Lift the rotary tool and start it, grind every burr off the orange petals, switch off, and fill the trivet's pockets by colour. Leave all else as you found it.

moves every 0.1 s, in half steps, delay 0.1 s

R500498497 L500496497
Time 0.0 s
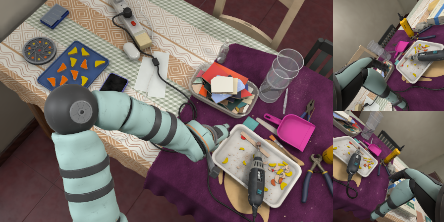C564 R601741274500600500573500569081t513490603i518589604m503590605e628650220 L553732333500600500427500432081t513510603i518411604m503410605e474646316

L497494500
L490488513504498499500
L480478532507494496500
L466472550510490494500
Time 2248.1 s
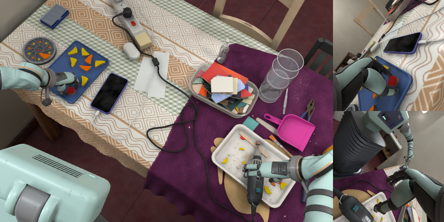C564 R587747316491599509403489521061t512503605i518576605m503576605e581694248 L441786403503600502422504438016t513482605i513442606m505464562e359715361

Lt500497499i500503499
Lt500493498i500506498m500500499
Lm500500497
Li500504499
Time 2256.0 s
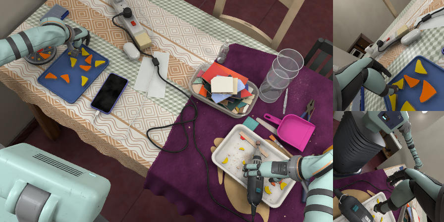C564 R587747317491599509403489522061t512503605i518576605m503576605e581693247 L450778443500600500446500416015t513480605i513441605m505464562e381724376

L499500498
hold
hold
hold
L500508497
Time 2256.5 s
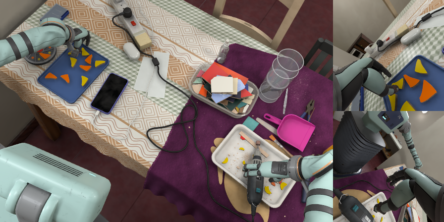C564 R587747317491599509403489522061t512503605i518576605m503576605e581693247 L450779444500600500446500416015t513480605i513441605m505464562e381724376

L499520496
L498526494501500502500
L498528494
L499522496
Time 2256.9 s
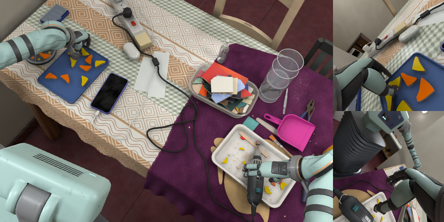C564 R587747317491599509403489522061t512503605i518576605m503576605e581693247 L450783443500600500446500416015t513480605i513441605m505464562e381726376

L500512497
L499502498
hold
hold
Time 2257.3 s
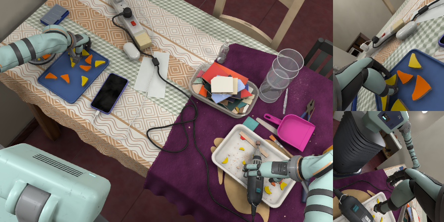C564 R587747316491599509403489522061t512503605i518576605m503576605e581693247 L450786443500600500446500416015t513480604i513441605m505464562e382728375

Lt500497500i500502500
Lt500495500i500504500
hold
Lt500494500i500505500
Lt500493500i500505500
Lt500493499i500505500
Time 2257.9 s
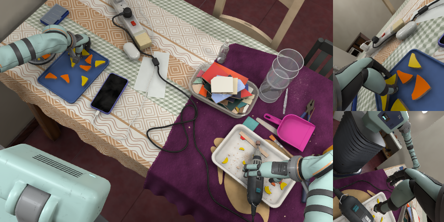C564 R587747316491599509403489522061t512503605i518576605m503576605e581694248 L450786443500600500446500416012t512479605i513444605m505464562e382728375

L498502501t500495499i500502500
Lt501492497i501505498m500500498
Lt501492498m500500497
Lt501490498i501506498
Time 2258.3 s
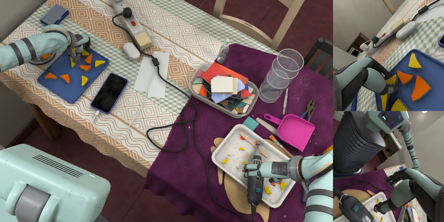C564 R587747316491599509403489522061t512503605i518576605m503576605e581694248 L450786443500600500446500416010t513478605i513446605m505463561e382728375

Lm500500497
hold
hold
Lt500491498m500500498
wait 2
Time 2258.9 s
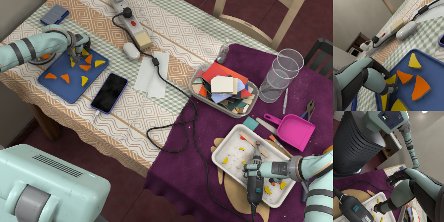C564 R587747316491599509403489522061t512503605i518576605m503576605e581694248 L450786443500600500446500416010t513477605i513447605m505463557e382728375

L499492498
L499480498
L499464498t501493498i501506499
L499456498
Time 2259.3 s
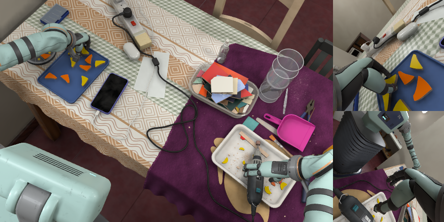C564 R587747317491599509403489522061t512503605i518576605m503576605e581694248 L449784443500600500446500416009t512476605i513446605m505463557e382727375

L499470496t501493499
L500486497
hold
hold
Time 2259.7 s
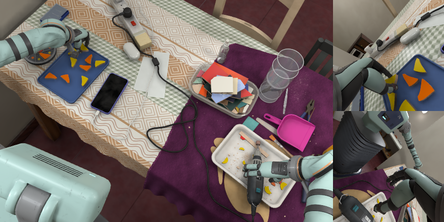C564 R587747316491599509403489522061t512503605i518576605m503576605e581693247 L449779443500600500446500416009t512476605i513446606m505463556e381724376

L490498498500490500500
L482496497502478499500
L469494497502464499500
L459496498500452500500
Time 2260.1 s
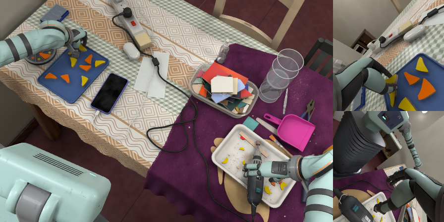C564 R587747317491599509403489522061t512503605i518576605m503576605e581693247 L447779443500600501456501410009t512476605i513446606m505463556e380724375

L456496498500448500500
L456496498501446502500
L453496498501444502500
L455496496500444500500
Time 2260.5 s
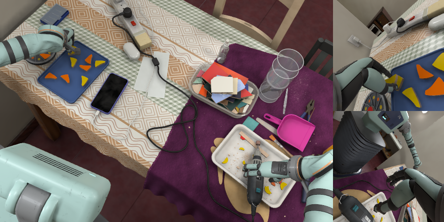C564 R587747317491599509403489522061t512503605i518576605m503576605e581693247 L437779443500600501494501400009t512476605i513446606m505463556e377722374

L455496496500444500500
L455496496501446502500
L453496498501446502500
L456498498500446500500t502493498
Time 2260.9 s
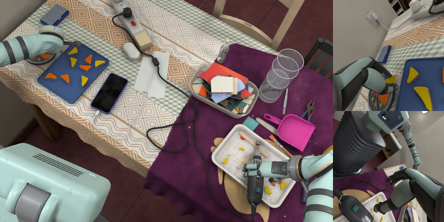C564 R587747317491599509403489522061t512503605i518576605m503576605e581693247 L426779443499600501540501408009t512476605i513446606m505463556e377721374

L461502497500450500500
L466506497501458502500
L477514498501474502500t501494499
L490520498500488500500
